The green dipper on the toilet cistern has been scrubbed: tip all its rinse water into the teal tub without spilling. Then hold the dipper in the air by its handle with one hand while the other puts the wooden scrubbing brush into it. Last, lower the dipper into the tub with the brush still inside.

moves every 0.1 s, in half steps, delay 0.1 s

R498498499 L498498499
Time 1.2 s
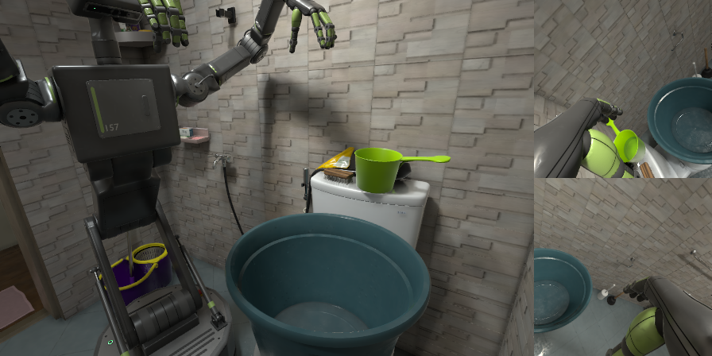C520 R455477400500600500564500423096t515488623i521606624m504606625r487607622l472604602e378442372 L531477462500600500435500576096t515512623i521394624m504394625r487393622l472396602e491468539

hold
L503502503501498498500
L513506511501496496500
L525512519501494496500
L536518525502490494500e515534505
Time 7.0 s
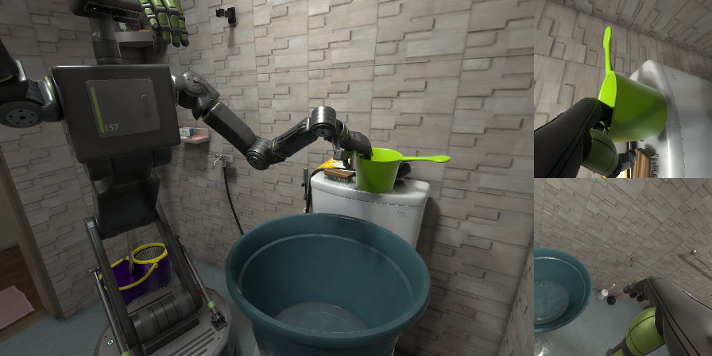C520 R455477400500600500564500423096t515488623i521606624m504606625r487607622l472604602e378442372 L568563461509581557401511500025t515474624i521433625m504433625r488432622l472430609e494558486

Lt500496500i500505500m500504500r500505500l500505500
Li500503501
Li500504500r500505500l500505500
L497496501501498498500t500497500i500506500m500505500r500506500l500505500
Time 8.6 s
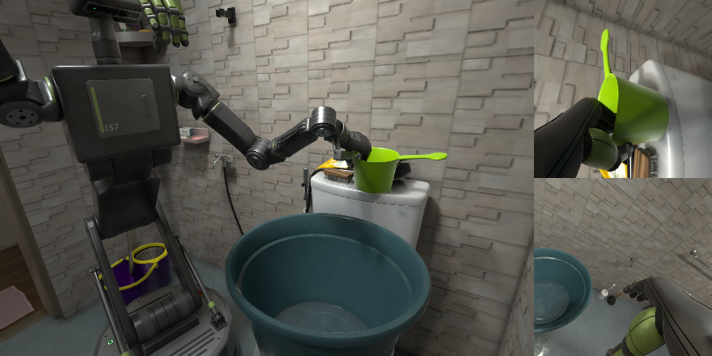C520 R455477400500600500564500423096t515488623i521606624m504606625r487607622l472604602e378442372 L568563461509581558401511499000t516461623i522448625m504446625r487441621l473441609e494558486

Lt503472486i498516492r500502499
Li502517492r501502499
hold
L497494501
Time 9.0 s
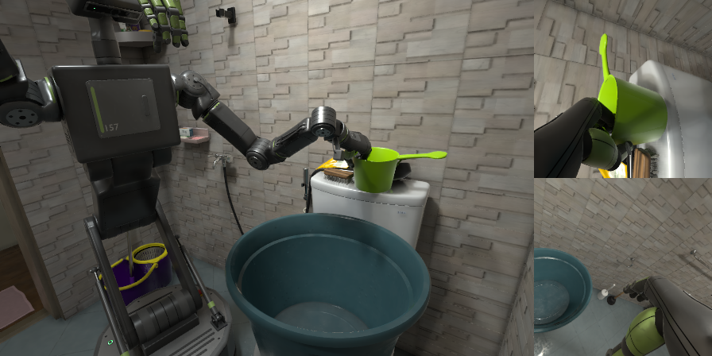C520 R455477400500600500564500423096t515488623i521606624m504606625r487607622l472604602e378442372 L568563461509581558401511499000t516460623i519448625m504446625r488442620l472442609e494558486

L496482501
L493468496
L486458485
L475454473
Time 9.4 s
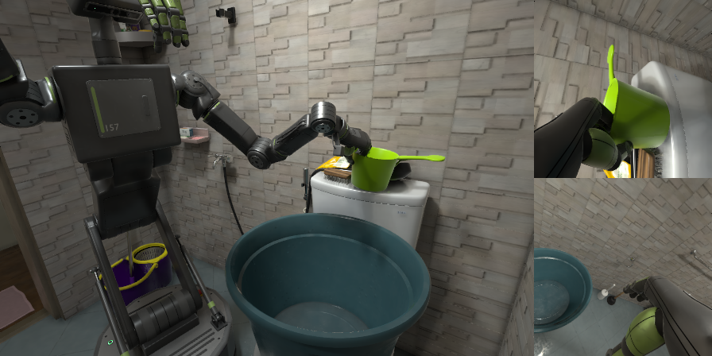C520 R456477400500600500564500423096t515488623i521606624m504606625r487607622l472604602e378442372 L567559461509581558401511499000t516460623i518448625m504446625r488442620l472442609e495557485

L461460458
L450470446e483506448
L444482440501506498500t502474487m500510494e465520434
L440492438500510500500e455526439
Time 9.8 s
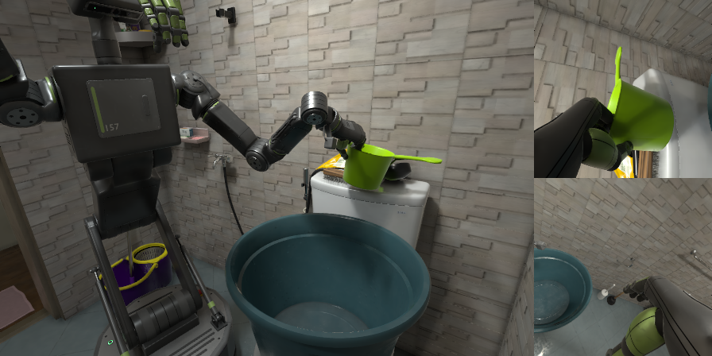C520 R455477399500600500564500423096t515488623i521606624m504606625r487607622l472604602e378442372 L557552449510582557401511501000t516460623i518448625m504446625r488441621l471442609e492557474

L437506441499516502500e456526460
L437516443497522501500
L436522445497526501500
L434526445497528501500
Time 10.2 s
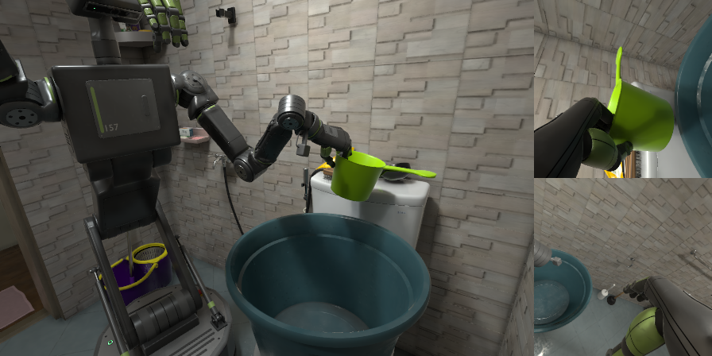C520 R455477400500600500564500423096t515488623i521606624m504606625r487607622l472604602e378442372 L546555438516582554401510514000t515460623i518448625m503446625r488441621l471442609e485562468

L434528445497530501500
L437528443495530503500
L438528444494528504500l503502500
L439528448492526504500
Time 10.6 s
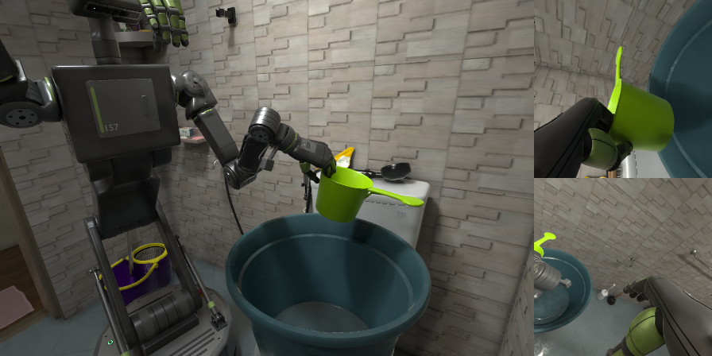C520 R455477400500600500564500423096t515488623i521606624m504606625r487607622l472604602e378442372 L533562425525584548407508535000t515460623i518448625m503446625r488441621l471442609e476568468

L442528452490524505500
L448528453487522508500
L454526460484518510500
L459524463482516511500
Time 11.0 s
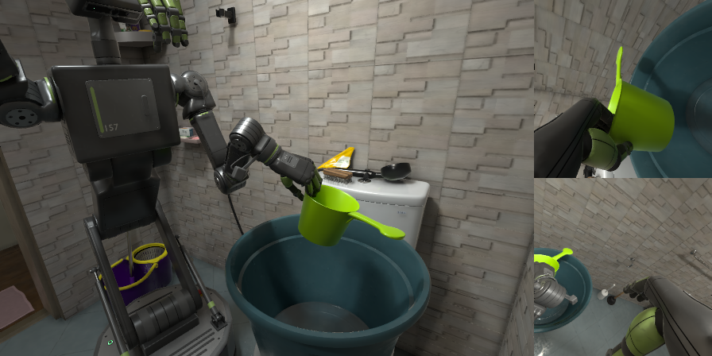C520 R455477400500600500564500423096t515488623i521606624m504606625r487607622l472604602e378442372 L521570414528589536414506551000t515460623i518448625m503446625r488441621l471442609e467572467

L464522467481512513500t501474488r499503499e478512510
L469520473481510513500e492508516
L473520474479510512500e503506524
L475520475479510512500e506506527
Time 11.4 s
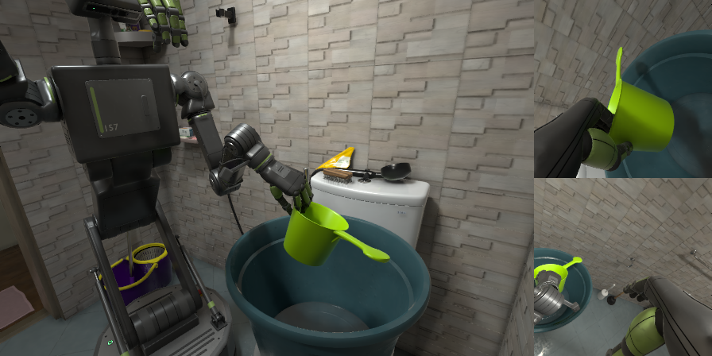C520 R455477399500600500564500423096t515488623i521606624m504606625r487607622l472604602e378442372 L513576406520596519419505559000t515461623i518448625m503446625r487441621l471442609e463574471

L472518476481510513500e508504526
L472518476481510513500e508504528
L474518477482508511500e510502528
L478516478482508511500e512500527
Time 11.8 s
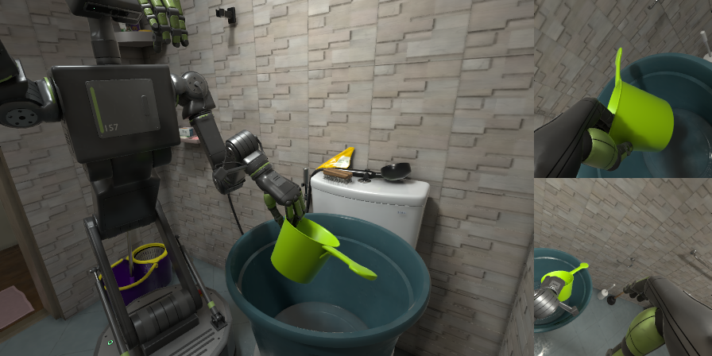C520 R455477399500600500564500423096t515488623i521606624m504606625r487607622l472604602e378442372 L508581400512599507423505564000t515461623i518448625m503446625r487441621l471442609e464575475

L481512481487506508500e511500523
L487508489490504505500e509500518
L491502495
hold
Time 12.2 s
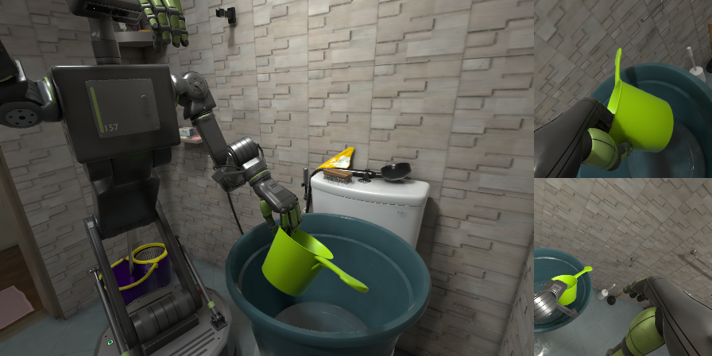C520 R455477399500600500564500423096t515488623i521606624m504606625r487607622l472604602e378442372 L504585397506600498425506566000t515461623i518448625m503446625r487441621l471442609e466575479

L498494499498500499500
hold
Rt500505501i500495501m500494500r500494500l500496502 L497494501496500499500
R497506495504504499500t500512501i500488501m500488500r500488500l500491505 L497498501491498501500
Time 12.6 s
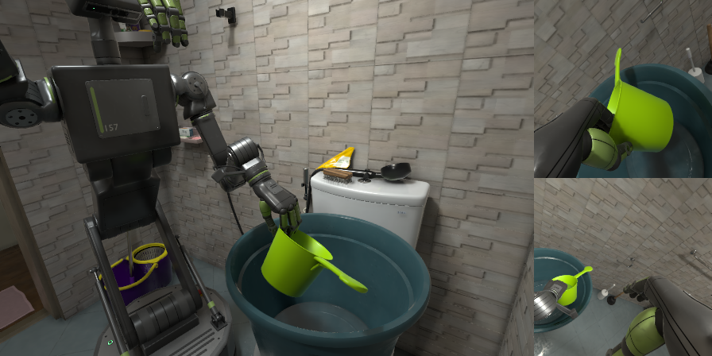C520 R455477399500600500564500423096t515488623i521605624m504606625r487607622l472604602e378442372 L504585396506600498425506566000t515461623i518448625m503446625r487441621l471442609e466575480

R496514486511508499500i500486501m500488500r500488500l500492504 L496502501487496502500
R495522475518512502500t500513500i500489500m500488500r500488500l501494503 L494504500482494505500e494506525
R496530467523516501500t500512500i500489500m500488500r500488500l501492503 L492506499477492505500t500474488r501504499
R498536461527520501500t500513500i500489500m500488500r500488500l500492502 L492506499475492506500e490506537
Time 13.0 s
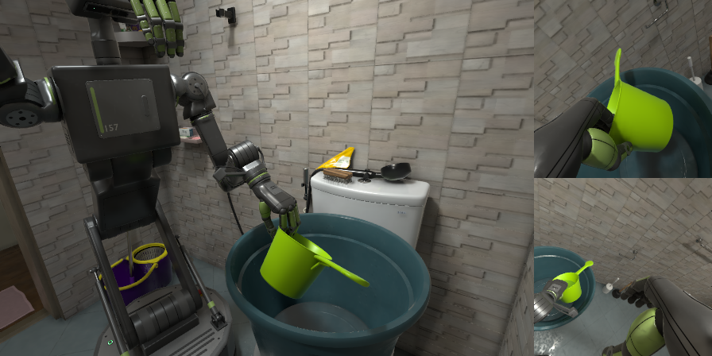C520 R455481396499600510559508419073t515503624i521590626m504591625r488591622l472595607e378444369 L503586396503599488423510563000t515461623i518448625m503446625r487442621l471442609e465576483

R497538459529520501500t500512500i500489500m500488500r500488500l500490502 L492506499475492506500e486504535
R497538459529520501500t500505500i500499500m500499500r500495500l500492500 L491508501475492506500
R496540461528522503500t501515498i500494499m500497499r500496500l500492500 L491508501475492506500
R496540461528522503500t500502500i500497500m500496500r500498500l500496500 L493506502477492507500
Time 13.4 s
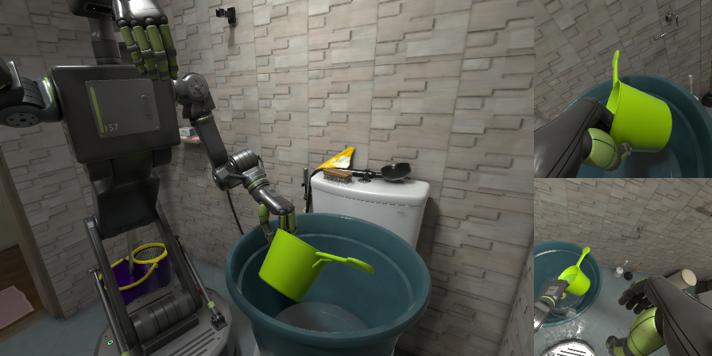C520 R455490388502595531545527415051t515515624i521580626m504581625r488579622l473583609e375452360 L502589395498595470419516556000t515461623i518448625m503447624r488443621l471443609e461577490

R497540459529520501500t500508499i500493499m500495499l500497500 L493506502477492507500
R497540459529520501500t499496501i500499500m500497500 L497502503479496508500
R496540461529522501500l500499500 L503498505485498508500
R496540461529522501500 L506496508487498508500t498474487i501520490m501507496l499500500
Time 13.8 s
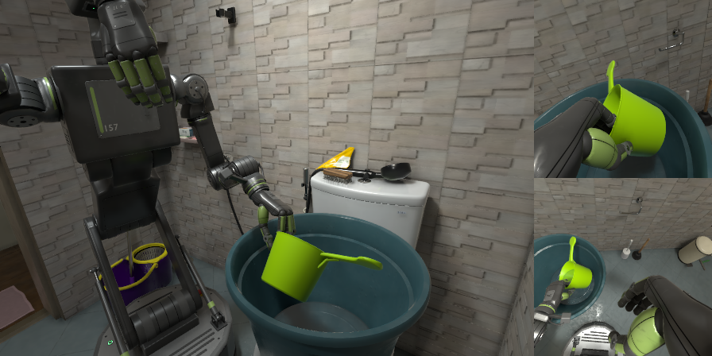C520 R455499379507586551531547417040t515521624i521575625m504576625r488577622l473579609e372462352 L501590395493589456415518550000t515460623i518446625m503448623r488445620l473443609e455579495

R496542461529520501500t500498500 L504494508487500508500
R496542461529520501500 L504494508489500509500
R495540463528522503500 L506494508489500509500i499517493m501506497l499502500
R496540461529522501500e482536484 L506496508489500509500
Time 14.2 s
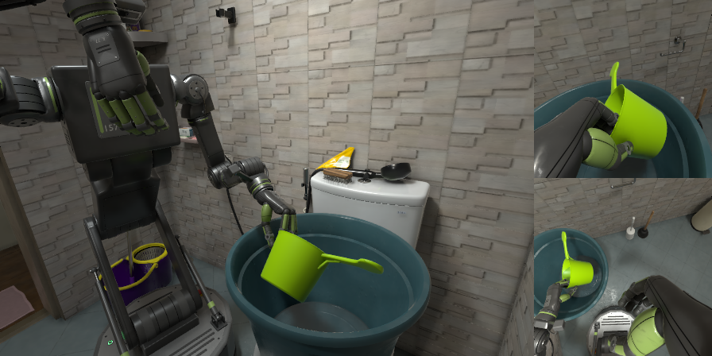C520 R455508371516572567518565426043t515518624i521576625m504576625r488577622l472579609e368472347 L502590396487585449414516548000t516461623i522447625m503448623r488445620l473442609e455578498

R495542463527520501500 L506496508489500509500i496514494
R495542463527520501500 L506494508489500509500i493507497m501505498l499504499
R495542463529520501500 L506494508489500509500t498471486i494508496
R495542463529522501500 L506496508489500509500t500473487i497517492
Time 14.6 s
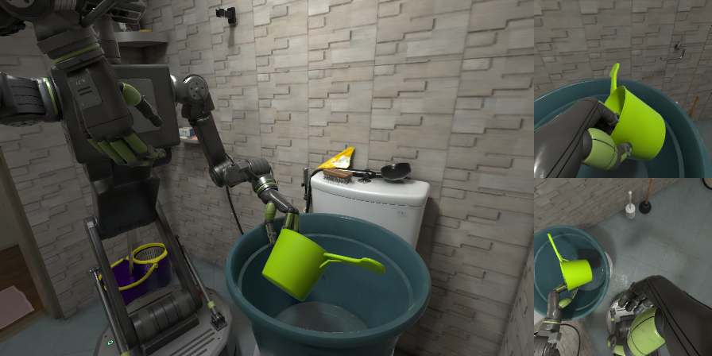C520 R455517362527556578506580440044t515517624i521576625m504576625r488577622l472579609e364481343 L503590397480579443413512547000t514461623i522444626m504449624r488445620l473444609e456578501

R495542463528522503500 L507494511487500508500t500475488i497521490l499501500
R495542463528520503500 L507494511486500510500
R495542465529520501500 L509494511488500511500
R495542465529522501500 L511496512488500511500t499474488i495517493l499502499
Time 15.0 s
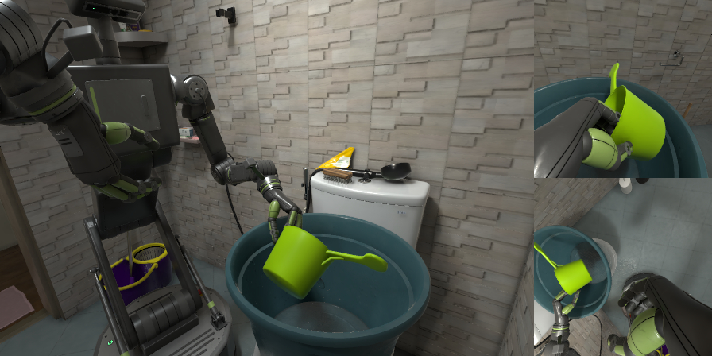C520 R455527354539538584497591460044t515517624i521576625m504576625r488577622l472579609e361490341 L504589398474572436412509546000t515461623i525446626m504449624r488445620l474444609e457577505

R497540465529522501500 L510494514486500510500
R498538468527520501500 L512494514487500508500
R497534472523516501500 L512494514489500509500i498522490
R496524480516512501500 L512494514488500511500
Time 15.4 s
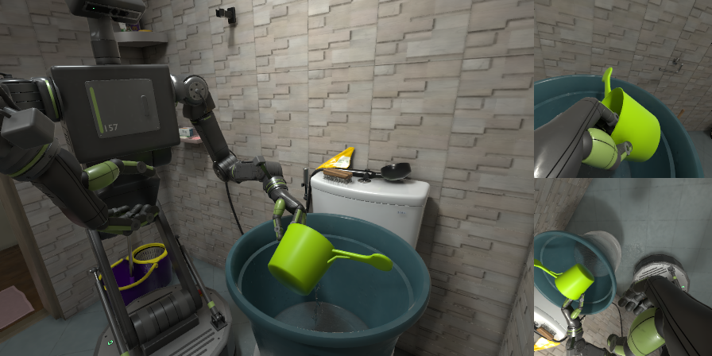C520 R455536345553519583491598483044t515517624i521576625m504576625r488577622l472579609e360501340 L507588401467563430411505546000t514460623i520444626m504449624r488445620l473446608e460575510

R497516489510508501500 L512494514486498510500
R497508495506506500500 L512494514486498510500
R498500499 L510494514488500511500
R497496501500500500500 L512496514488500511500
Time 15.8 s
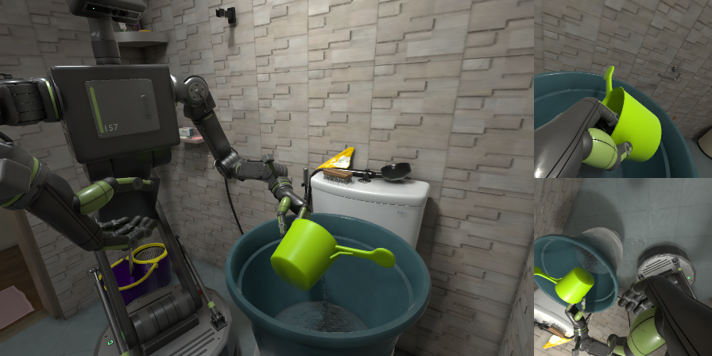C520 R455538343556514581490599490044t515517624i521576625m504576625r488577622l472579609e359503340 L509588403463555425411502545000t514460623i521444626m504449624r488445620l473445608e461574513

L514496515486500510500t501475488m500504498l499500500
R499498502 L513498517486500512500
L515498518485500514500
L517498518485500514500
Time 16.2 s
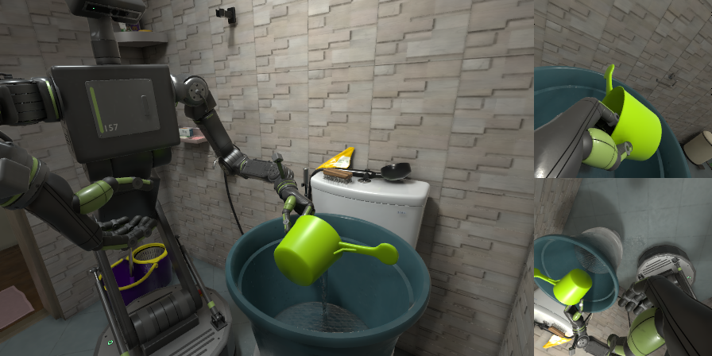C520 R455538343556514581490599489044t515517624i521576625m504576625r488577622l472579609e360503340 L512587406458543420411497545000t514460623i521445626m504449624r488445620l472445608e464572517

L517496518485500514500
L515496518482500515500
L513498517482500515500
L512500514487500513500
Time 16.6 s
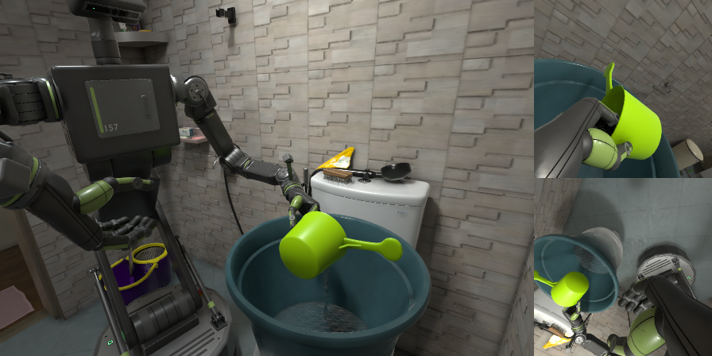C520 R455538343556515581490599489044t515517624i521576625m504576625r488577622l472579609e360503340 L516587410454528416412492546000t514461623i521445626m504449624r488445620l472445609e464571518

L509498511491500510500
L504498508
L501498503497500501500t502475489m501503499l500502500
hold
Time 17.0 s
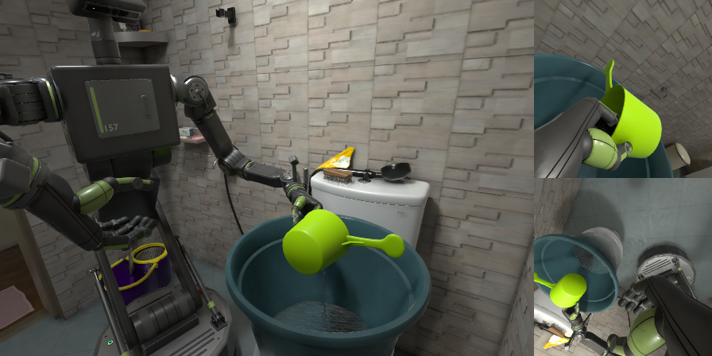C520 R455538343556515581490599489044t515517624i521576625m504576625r488577622l472579609e360503340 L518586412452521415412490547000t514461623i521445626m504449624r488445620l472445609e463572516

hold
hold
hold
R497496501
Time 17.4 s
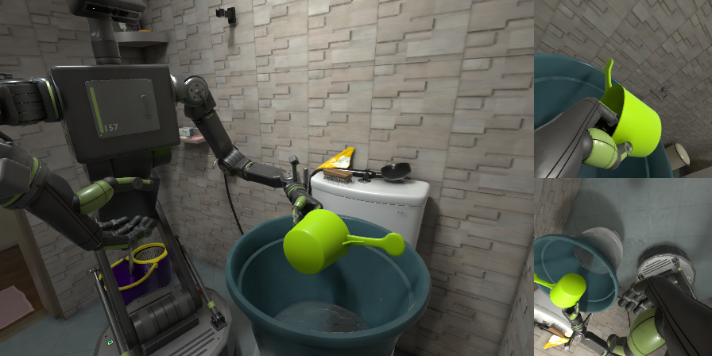C520 R455538343556515581490599489044t515517624i521576625m504576625r488577622l472579609e360503340 L518586411452520415412490547000t514461623i521445626m505448624r488445620l472445609e463572516

R497496503
hold
hold
Lt503475488l500503499
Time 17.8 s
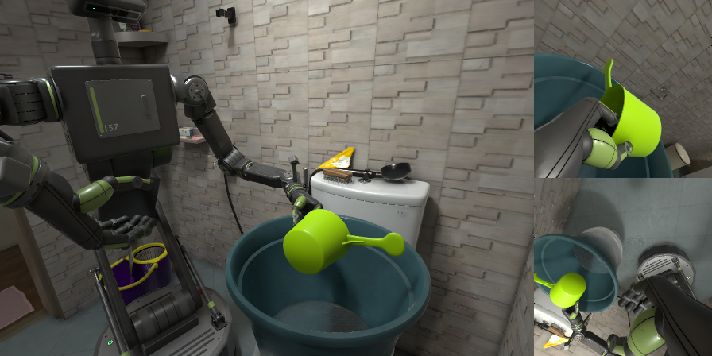C520 R455538344556515582490599489044t515517624i521576625m504576625r488577622l472579609e359503340 L518586411452520415412490547000t514461623i521445626m505448624r488445620l472445609e463572516

hold
L497498501497500501500
L497498501494500504500t503473488i498524489m500504499
L499498502492500506500
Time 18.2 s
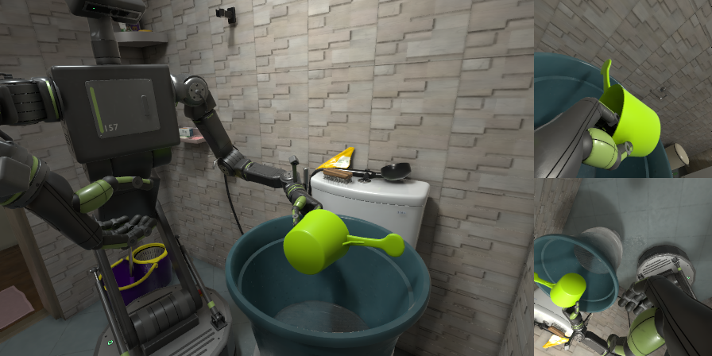C520 R455538344556515581490599489044t515517624i521576625m504576625r488577622l472579609e359503340 L518587411452519414412489547000t515461623i521445626m505449624r488445620l473446609e463572516

L499498502490498505500
L499500502489498507500
L499500502491500508500
L497500501491500508500
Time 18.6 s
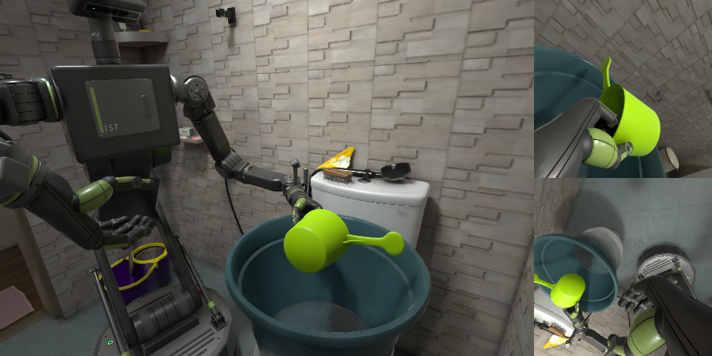C520 R455538344556515581490599489044t515517624i521576625m504576625r488577622l472579609e359503340 L518586411452510413413488547000t515461624i521446626m505449625r488445620l473447608e460574513

L497498501492500506500
L499498502492500504500
hold
hold
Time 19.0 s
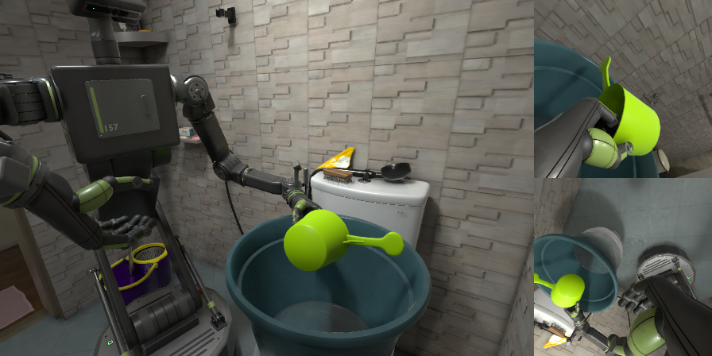C520 R455538344556515581490599489044t515517624i521576625m504576625r488577622l472579609e359503340 L518586412451504413413487548000t515461624i521446626m505449625r488445620l473447608e459575511

hold
hold
hold
hold
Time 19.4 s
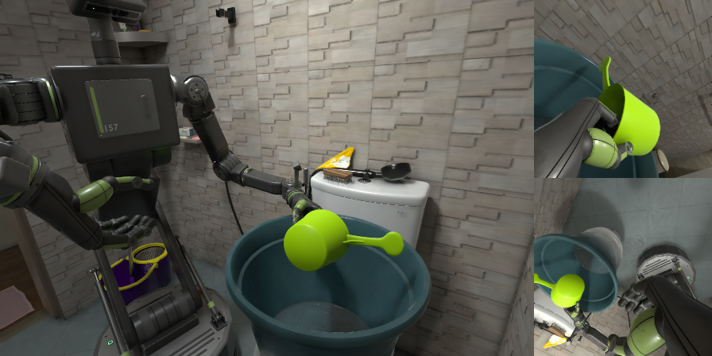C520 R455538344556515581490599489044t515517624i521576625m504576625r488577622l472579609e359503340 L518586412451504413413487548000t515461624i521446626m505449625r488445620l473447608e459575511

L500500500
hold
L499498502
Lt504472487m500502499l500502500
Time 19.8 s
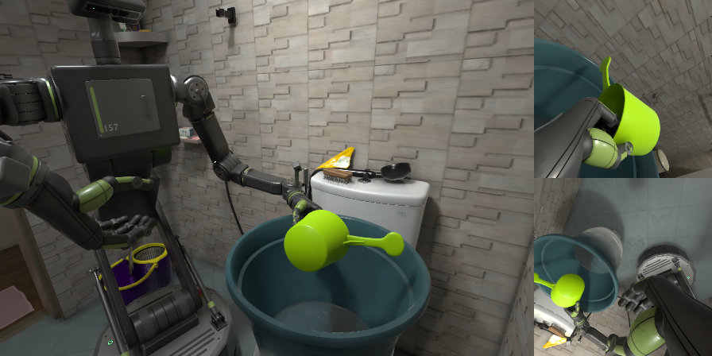C520 R455538344556515581490599489044t515517624i521576625m504576625r488577622l472579609e359503340 L518587411451504413413487548000t515461624i521446626m505449625r488445620l473447608e459575511

hold
R499498502 L499496502501502496500
R501498503 L499492502502506492500
R504500506 L501486503502508486500
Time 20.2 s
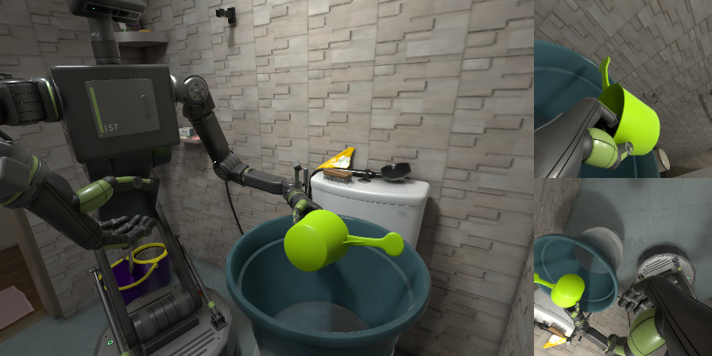C520 R455538344556514581490599489044t515517624i521576625m504576625r488577622l472579609e359503340 L518586412450505413414488549000t515461624i521446626m505449625r488445620l473447609e459575511

R506502508 L503484505503512478500
R508502509 L504480508502516473500
R508502509 L504478508503518472500l500503499
R510504509 L504478506504518470500
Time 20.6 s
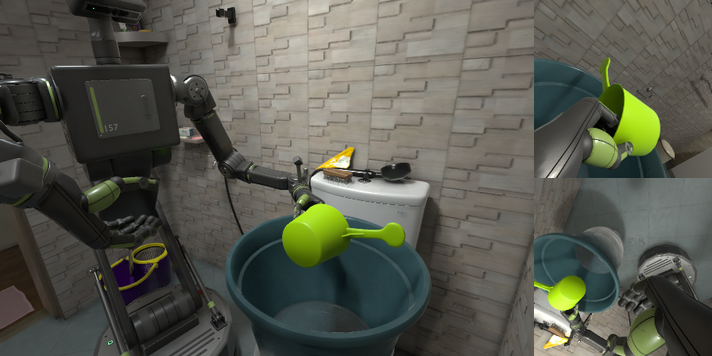C520 R457539345556515581490599489044t515517624i521576625m504576625r488577622l472579609e361504340 L518583413443518420419503559000t515461624i521446626m505449625r488445620l473448609e465573511

R509504511 L504476506506518468500
R511504512 L502476507506518468500
R511506512 L502476507504518470500
R512506514 L502476507504518470500
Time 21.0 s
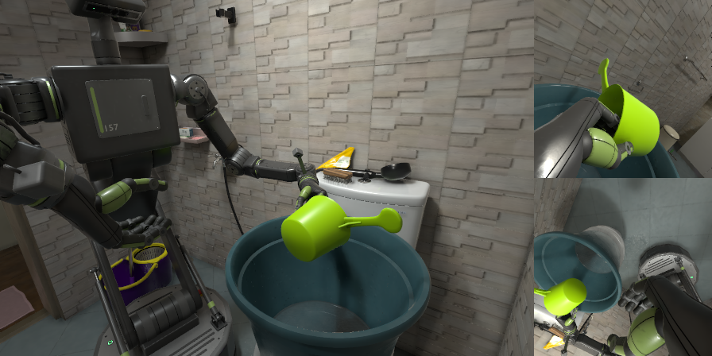C520 R459540347556514582490599489044t515517624i521576625m504576625r488577622l472579609e362504340 L519580415439534428429516568000t515461624i521446626m505449624r488445620l473449609e471570512

R514508515e512500502 L502478507504518470500i498524488m500501500
R516508516e514498502 L502478507504518470500
R516508516 L503478505504516470500
R518508516 L501478504504518468500
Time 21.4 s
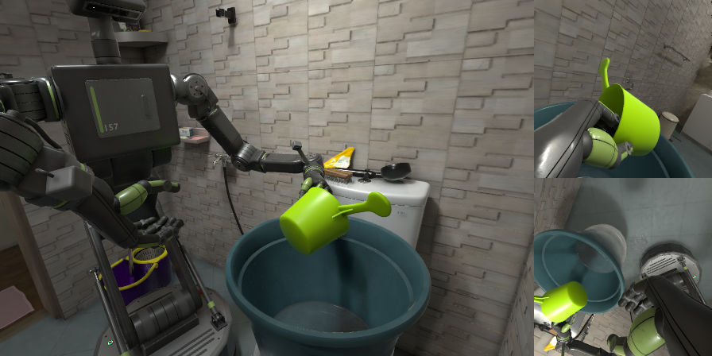C520 R463542350556515582490599489044t515517624i521576625m504576625r488577622l472579609e365504340 L520576417440550438444529577000t516461624i521446626m505449625r488445620l473448609e477567512

R517510518 L500480506506518468500
R517510518 L500482506506518470500
R517510518 L500482506504518470500
R518508516 L500484506504518470500
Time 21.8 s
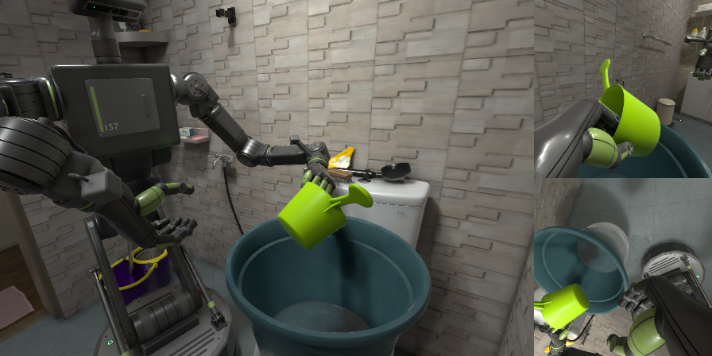C520 R467545354556515582490599489044t515517624i521576625m504576625r488577622l472579609e368506341 L521574418446566448463537585000t516461624i522446626m505449625r488445620l473448609e482563513

R518508516 L498486506504518470500
R518510516 L498486506504518470500
R518510516 L498486508506518468500
R518508516 L498484508506518468500
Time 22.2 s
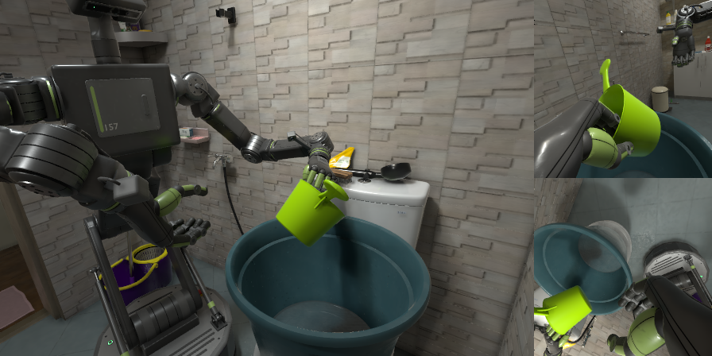C520 R473548358556515582490599489044t515517624i521576625m504576625r488577622l472579609e373507342 L522571420458581459487540591000t516461624i522446626m505449625r488445620l473448609e488558513

R515508518 L498486506504518470500
R513508517 L498486506504518470500
R514508515 L498486506504516470500
R515506513 L496488507504518470500t503472487l501503499
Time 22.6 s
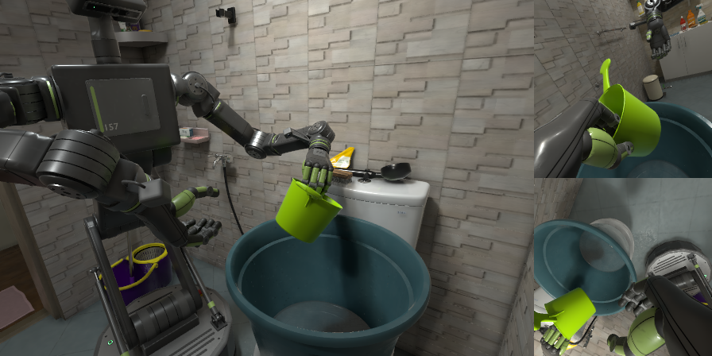C520 R476550361556515582490599489044t515517624i521576625m504576625r488577622l472579609e375508343 L523570422472589465506538592000t516461624i522446626m505449625r488445620l473448609e491555514

R511506512 L498488508506518470500
R511506512 L498486508506518470500
R510506509 L498486508504518470500
R508504509 L496488507504518470500
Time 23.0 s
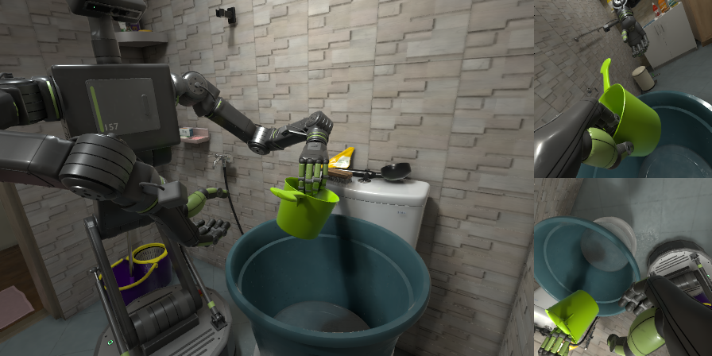C520 R479552364556515582490599489044t515517624i521576625m504576625r488577622l472579609e379509344 L523568424489595472526530592000t516461624i522446626m505449625r488445620l474448609e494552515

R506504508 L496488507504518470500
R506502508 L496490507506516470500
R504502508 L498490506505514472500
R503502505 L498490506503514478500
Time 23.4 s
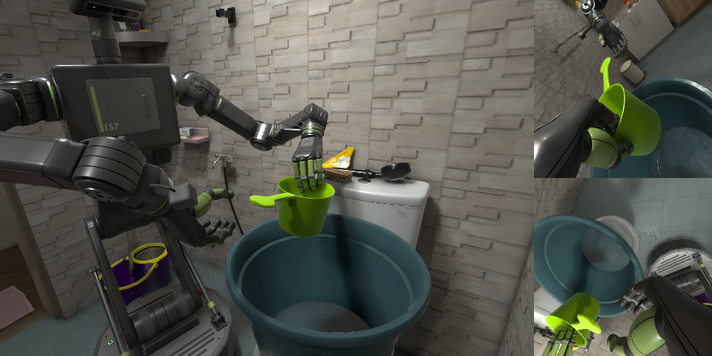C520 R481553366556515582490599489044t515517624i521576625m504576625r488577622l472579609e381510345 L524566425508597476543519588000t516461624i522446626m505449625r488445620l474448609e496549517

R503500503 L496492505501510485500
R501498503 L497494503501506492500
L497496501
R497498501
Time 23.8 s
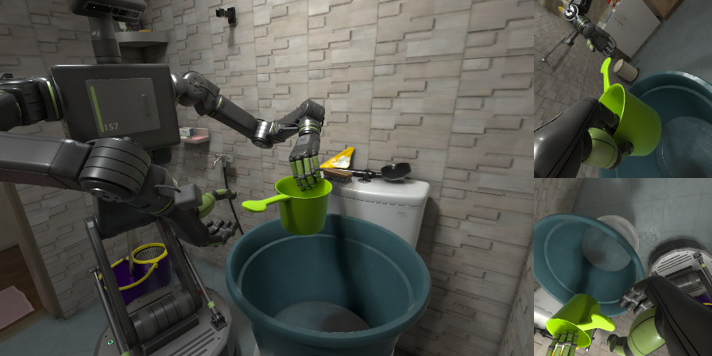C520 R482553366556515582490599489044t515517624i521576625m504576625r488577622l472579609e382511345 L524565426516596476551513585000t516461624i522446626m505449625r488445620l474448609e496547518

hold
hold
hold
R504504512504500501500t500505500i500496500m500496500r500495500l500495500
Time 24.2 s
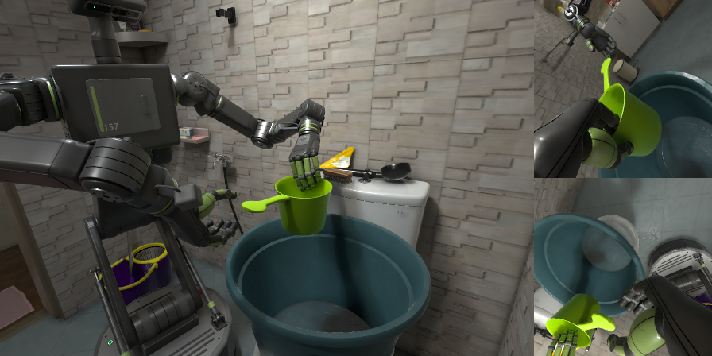C520 R482554366556515581490599489044t515517624i521576625m504576625r488577622l472579609e382511345 L524565426516596476551513585000t516461624i522446626m505449625r488445620l474448609e497547518

R515512524506500500500
R522516530506498500500t500505500i500496500m500496500r500495500l500495500
R525516533506498500500i500499500m500500501r500497500
R523512533506500500500t501512498i500494499m500498500e529508514 Lm499500500l500503499
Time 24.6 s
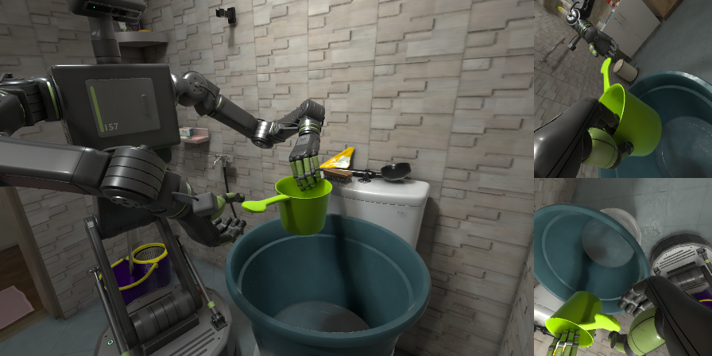C520 R486556372555512583489599493035t515522624i521571625m504572625r488572622l472573609e385513347 L524565426515596476551513585000t516461624i522446626m505449625r488445620l474448609e497547518

R519506532t501504499i500498500m500499500
R515502526t501512497i500494499m500495499
R513500525t500495501i500502501m500499500
R513502523
